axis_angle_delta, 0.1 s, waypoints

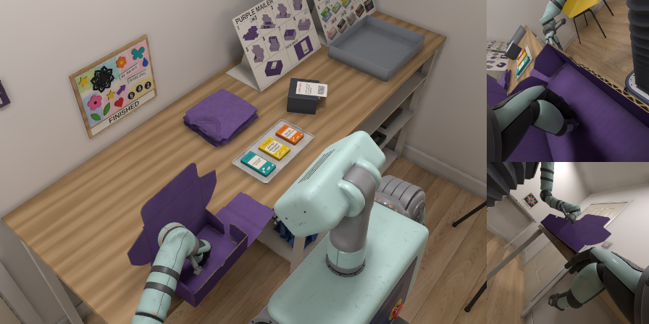R 361 -298 750, 30 58 -76, 36 67 65, 52, tips 13 7 104, 18 72 106, 3 71 105. L 425 9 814, 4 19 -98, -8 98 19, 1, tips 13 -30 104, 17 -42 103, 4 -45 104. Base. Camera -118 451 1974, 45 -52 -73, -76 -65 0

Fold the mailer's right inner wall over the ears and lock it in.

right position: 0.5 2.0 5.7; rotation: -0.26 -0.26 0.93 1.8; gripper: 5.3; thumb: 0.0 0.0 0.0; index: 0.0 0.0 -0.1; middle: 0.1 0.1 0.0
left position: -0.1 0.0 -0.3; rotation: -0.69 0.63 0.36 0.6; gripper: 1.0; index: 0.1 -1.4 0.4; middle: 0.0 -0.4 0.2
base: 0.0 0.1 0.0
